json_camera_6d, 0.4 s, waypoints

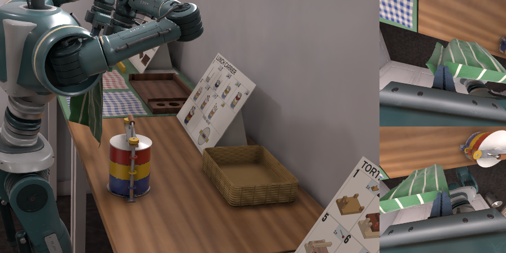R -247 -195 1847, -34 91 25, 37 37 -85, 2. L -334 -271 2032, -34 91 23, 36 35 -87, 2. Base. Camera 1668, 8 -93 -35
{"right": {"position": [-0.247, -0.195, 1.847], "rotation": [0.863, 0.197, 0.466, 0.374, 0.372, -0.850], "gripper": 0.002}, "left": {"position": [-0.334, -0.271, 2.032], "rotation": [0.872, 0.211, 0.442, 0.355, 0.350, -0.867], "gripper": 0.002}, "base": [0.000, 0.000, 0.000]}

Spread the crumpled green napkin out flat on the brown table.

{"right": {"position": [-0.304, -0.192, 1.846], "rotation": [0.833, 0.338, 0.438, 0.315, 0.361, -0.878], "gripper": 0.000}, "left": {"position": [-0.383, -0.273, 2.041], "rotation": [0.827, 0.351, 0.438, 0.309, 0.368, -0.877], "gripper": 0.002}, "base": [0.000, 0.000, 0.000]}
